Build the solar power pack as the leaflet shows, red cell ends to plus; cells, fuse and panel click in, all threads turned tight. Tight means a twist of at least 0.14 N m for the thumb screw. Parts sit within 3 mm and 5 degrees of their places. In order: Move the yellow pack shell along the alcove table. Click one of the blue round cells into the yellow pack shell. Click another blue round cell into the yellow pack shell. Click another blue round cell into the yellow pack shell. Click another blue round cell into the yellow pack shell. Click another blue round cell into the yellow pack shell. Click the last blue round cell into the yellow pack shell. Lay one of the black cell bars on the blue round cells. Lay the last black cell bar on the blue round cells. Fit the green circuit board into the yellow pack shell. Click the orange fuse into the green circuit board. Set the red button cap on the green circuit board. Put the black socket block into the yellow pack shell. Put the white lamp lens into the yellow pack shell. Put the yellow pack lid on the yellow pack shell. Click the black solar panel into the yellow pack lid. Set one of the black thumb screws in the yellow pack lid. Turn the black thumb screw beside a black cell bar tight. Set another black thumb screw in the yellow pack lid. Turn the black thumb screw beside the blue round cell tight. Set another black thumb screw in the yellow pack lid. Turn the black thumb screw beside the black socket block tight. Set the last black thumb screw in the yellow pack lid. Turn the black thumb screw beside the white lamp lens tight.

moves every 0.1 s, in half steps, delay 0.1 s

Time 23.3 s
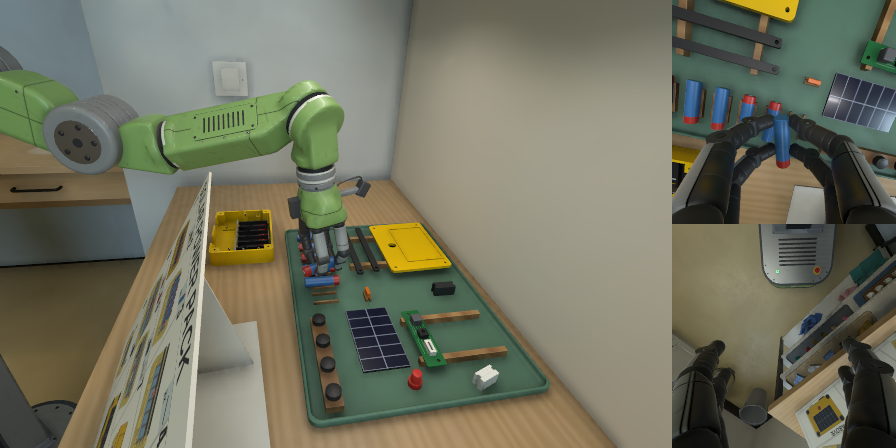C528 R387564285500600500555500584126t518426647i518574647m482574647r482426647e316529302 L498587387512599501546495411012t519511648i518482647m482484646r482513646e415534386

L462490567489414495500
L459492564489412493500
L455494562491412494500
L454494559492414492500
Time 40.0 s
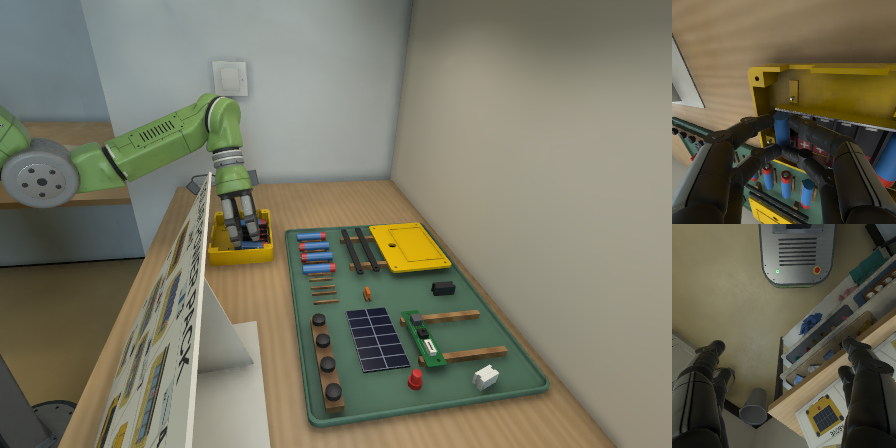C528 R387564285500600500555500584126t518426647i518574647m482574647r482426647e317529302 L458595415524589462489542590014t518512647i518481647m482491643r482505643e380555397

Lt500503500i500497500m500497500r500503500
Lt500511500i500494500m500491502r500510502
Lt500511500i500496500m500491502r500512503
Lt500507500i500499500m500493502r500511503
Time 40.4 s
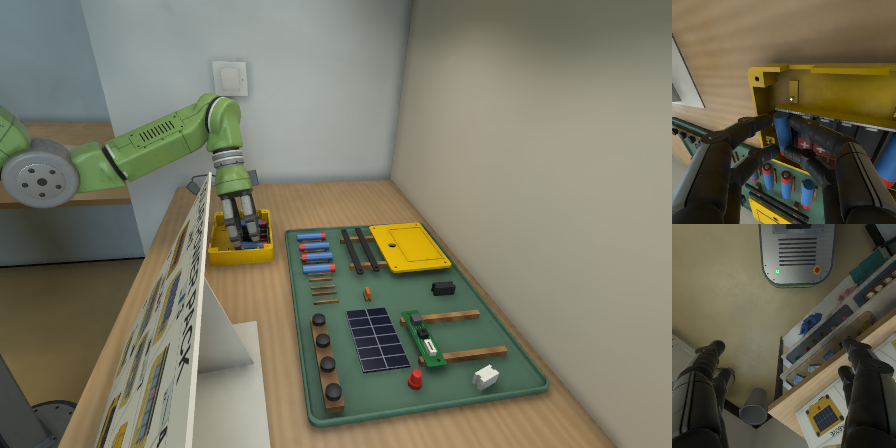C528 R387564285500600500555500584126t518426647i518574647m482574647r482426647e317529302 L458595415524589462489542590021t518516647i518478647m482487644r482509643e380555397

Lt500501500i500502500m500496502r500507502
Lm500497501r500504501
Lm500498501
Lr500502501
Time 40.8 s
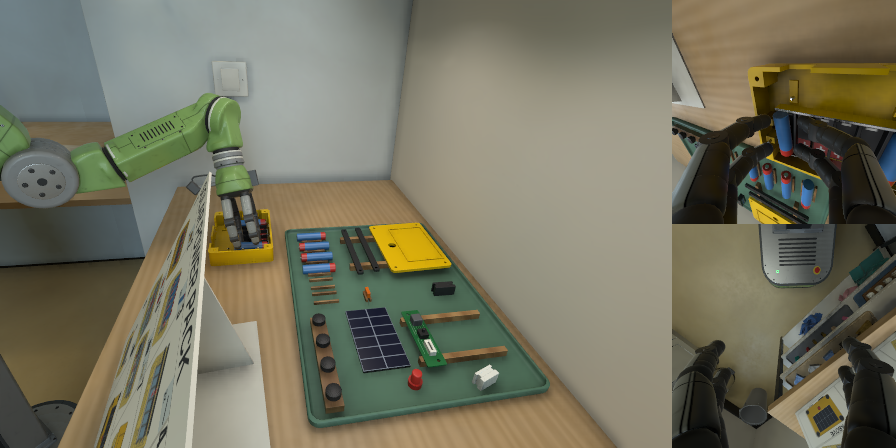C528 R387564285500600500555500584126t518426647i518574647m482574647r482426647e317529302 L458595415524589462489542590028t518522647i518478647m482479646r482521646e380555397

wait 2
L498490502t500495500i500505500m500505500r500495500
L497484503500500502500
L501484504502500509500t500495500i500505500m500505500r500495500
L508490502506500518500t500495500i500505500m500505500r500495500
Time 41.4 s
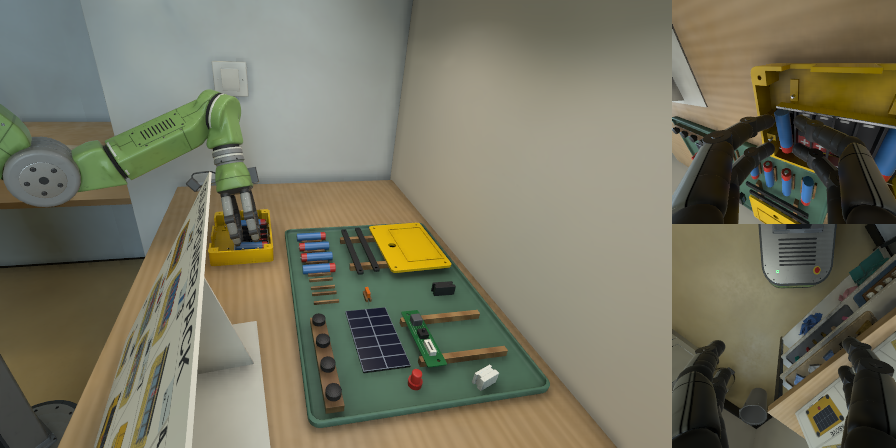C528 R387564285500600500555500584126t518426647i518574647m482574647r482426647e317529302 L458593416523589462488542590019t518517647i518482647m482482647r482518647e381555398

L513494499507500524500t500495500i500505500m500505500r500495500
L513496497506498526500t500495500i500505500m500505500r500495500
L509498498504498517500t500495500i500505500m500505500r500495500
Lt500495500i500505500m500505500r500495500
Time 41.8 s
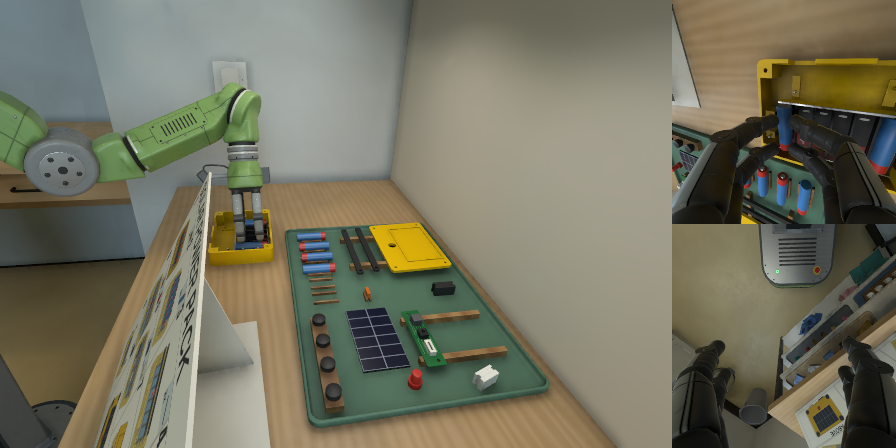C528 R387564285500600500555500584126t518426647i518574647m482574647r482426647e317529302 L460593416508594466481535592008t518511647i518487647m482488647r482513647e388551400

Lt500495500i500505500m500505500r500495500
Lt500495500i500505500m500505500r500494500
L496508499t500498500i500503500m500503500r500497500
L498520500t500493497i500511495m500511495r500489495
